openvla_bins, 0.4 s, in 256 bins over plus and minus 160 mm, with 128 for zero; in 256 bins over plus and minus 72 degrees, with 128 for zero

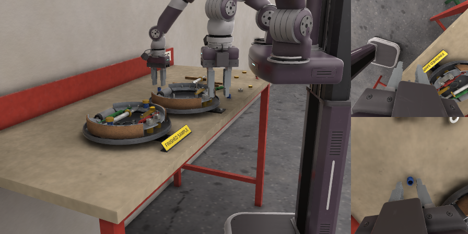R -76 -157 1629, 2 95 32, 89 13 -44, 34. L 119 -70 984, 1 95 33, -100 3 -6, 32. Base. Camera 1269, -2 -95 -32

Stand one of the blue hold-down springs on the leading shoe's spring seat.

129 140 132 128 128 128 91 128 128 128 128 128 128 87 128 128 128
